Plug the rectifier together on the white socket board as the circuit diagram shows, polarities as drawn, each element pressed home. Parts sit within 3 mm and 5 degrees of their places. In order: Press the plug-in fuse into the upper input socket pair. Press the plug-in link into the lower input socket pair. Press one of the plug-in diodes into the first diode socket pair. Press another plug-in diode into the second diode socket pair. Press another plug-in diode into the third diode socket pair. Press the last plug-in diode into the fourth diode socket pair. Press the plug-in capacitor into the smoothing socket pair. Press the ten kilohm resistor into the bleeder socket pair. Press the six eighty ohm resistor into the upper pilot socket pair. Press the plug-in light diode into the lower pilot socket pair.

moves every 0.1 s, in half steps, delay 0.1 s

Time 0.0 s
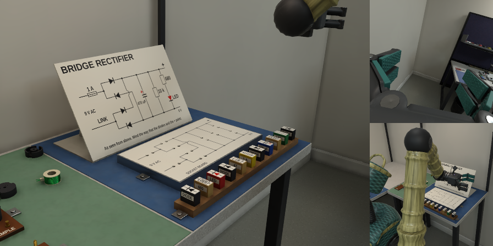C521 R589523518551507586586502449112e646440446

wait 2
R496506499499500502500
R493516495495498507500
R488526493492498510500
R485534490491498514500
R480544486489498517500e492504510
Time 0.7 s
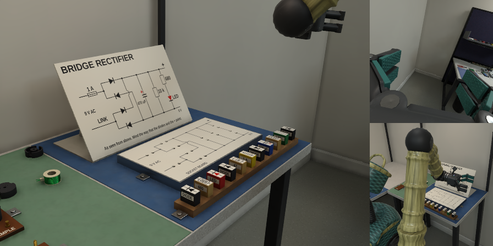C521 R587527517550511586586505450112e646440448

R474552479485498522500e492504510
R468562473481498527500e494506517
R464570467478500530500e493506523
R460576459474500533500e492508527
R456582447472504539500e491508529
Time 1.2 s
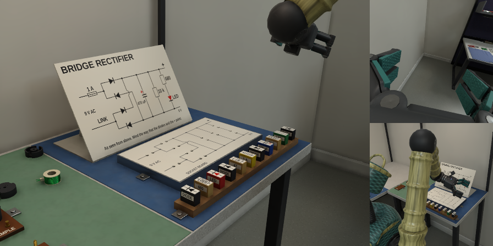C521 R579542511543535583585516450112e643442452

R450584434469508542500e490510532
R445586421464510544500e490512537
R441584409461514545500
R436580394456520547500
R431572379454526549500
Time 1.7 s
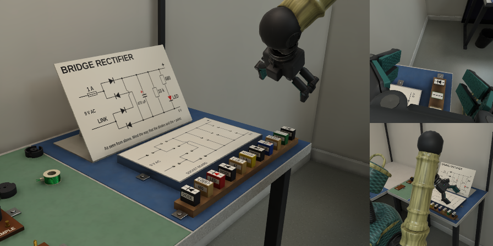C521 R565566491528571564571530436112e639445459

R429562366450532547500
R425546355446538546500
R421530348440544544500e489526556
R425514345436550540500e492528561
R437502356434552533500
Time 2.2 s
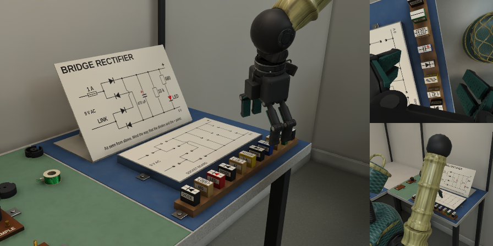C521 R545581453504598518533516407112e634451470

R454494373435554524500e499526559
R464488392435554518500e501526558
R465480407437556514500e502528561
R460472425438558511500e502530561
R456464440440562507500e503532559
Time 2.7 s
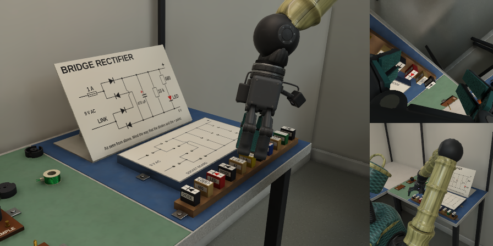C521 R532580420477591465484461409112e632457482

R454462457441566503500e503534559
R454460476442568499500e503536559
R455464495446568496500e504536557
R457468511446570494500
R457470524448572491500
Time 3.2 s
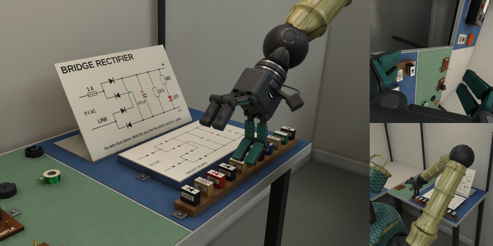C521 R519570410446565447443425466112e633465496

R453466533449574489500e501536548
R453464538449574489500e497538546
R458468548449574487500e497538542
R468476554452572486500e496538539
R482486557455568483500e496536537
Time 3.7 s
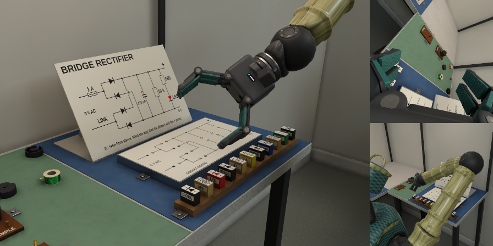C521 R506560419420550466439436547112e633474507

R495496558458566482500e497534535
R506506558461566479500e496534533
R517514556464562477500e497532529
R526518551466560476500e499528525
R533520547471556476500e500526523
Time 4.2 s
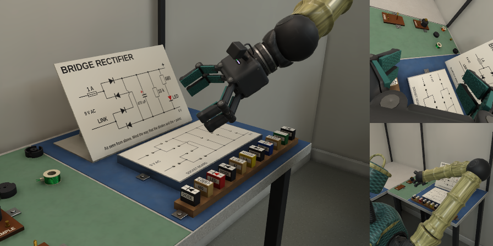C521 R505560434418557494473471592112e632483516

R541520539474552477500e500524522
R547520535477550476500e501524520
R549520529480546475500e500522517
R551520524481540476500e501520515
R550516519485536477500e501518515
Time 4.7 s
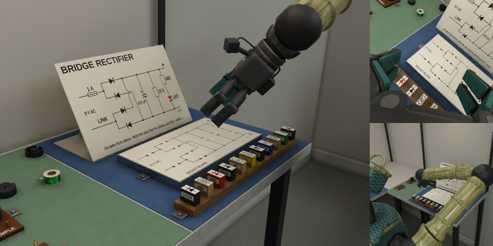C521 R517566446438576516524500597112e632490523

R549512517489532479500e499518513
R547510512491530479500e498516510
R541508509493526480500e499512508
R538504506494522483500e499512508
R535504505495518485500e499512508
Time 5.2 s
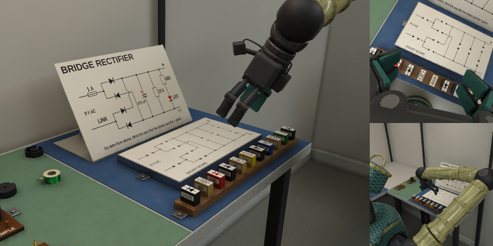C521 R531569451460589522552503585112e633495526

R528504504496514488500e500510506
R520502503497510490500e500506504
R515500501497508492500e500504504
R510500502498506495500e499504502
hold
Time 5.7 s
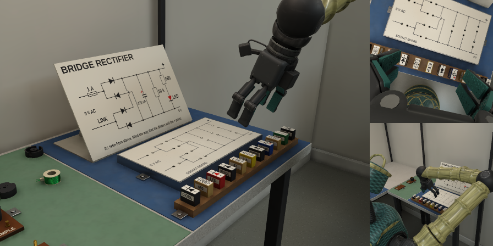C521 R538570452472593522563501578112e633498528

hold
hold
hold
R500508500500500500460
R502520501502500501460
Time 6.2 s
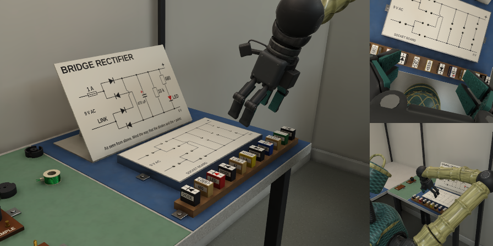C521 R539570452473594522564500577112e633498529

R502538501502500501460
R501552498500500500460
R501560498500498500460
R500558500500498500469e484530509
R500550500
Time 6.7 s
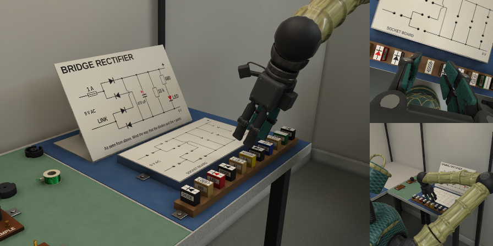C521 R539583452473594523563500577037e630502529

R503546499
R503538499
R501530498
R498520499
R500512500
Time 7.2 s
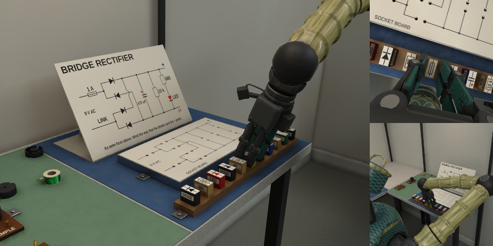C521 R539594452473594522563500577029e627507530

R501506498
hold
hold
hold
R500498500500500500471
hold
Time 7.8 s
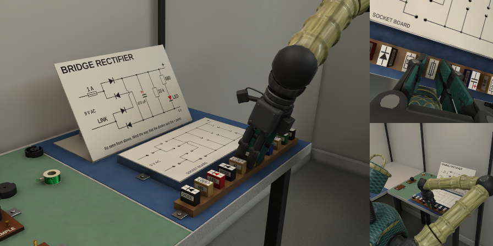C521 R539595452473594522563500577029e626508530

R500500500
hold
hold
hold
R500492500
R500476500
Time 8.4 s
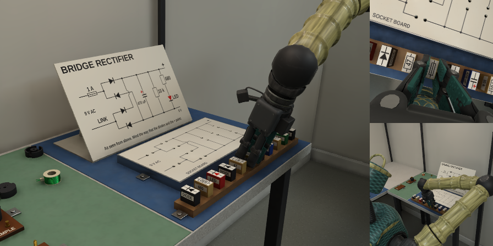C521 R539595452473594522563500577017e626508530

R496456500500498500500
R491436501500494500500e517480500
R477434504500482500500e518490505
R454444508500464500500
R433462513500448500500
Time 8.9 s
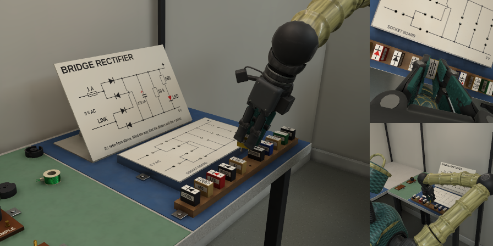C521 R537584453472594521560500580017e630504530

R420482514499436502500
R414496516499430502500
R412500518499430502500
R408500516499428502500e468564511
R408502516499428502500e459570506
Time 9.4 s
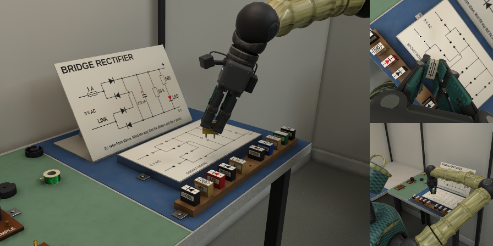C521 R515576457466594501502500600017e627514534

R409506519499430502500
R408510516499430502500
R413518514499432502500
R425530512499442502500
R445538509499458502500
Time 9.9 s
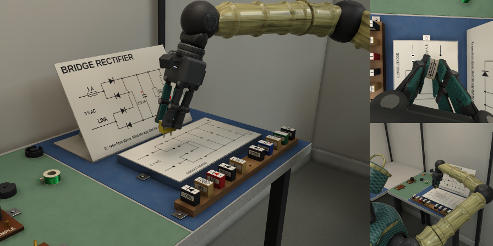C521 R490578462473594479439500579017e612531531

R466540504501474503500
R485534501501488503500
R496524499
R503514499
hold
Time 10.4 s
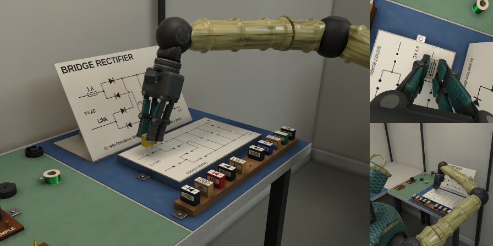C521 R481587463477594473423500564017e605540527

R500500500
hold
hold
R500504500
R500510500
R500512500
